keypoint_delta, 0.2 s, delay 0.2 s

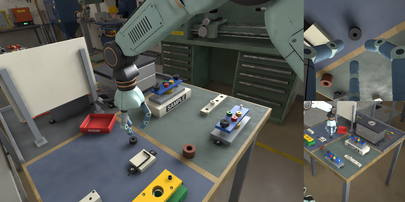R -92 376 480, 1 100 -1, 35 1 94, 39, tips 0 -28 147, 24 14 146, -24 14 147. Base. Camera 1303, -4 51 86, 100 8 0

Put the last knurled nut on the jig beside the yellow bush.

R492529500495499497499499505t500500500i500500500m500500500 B500500500
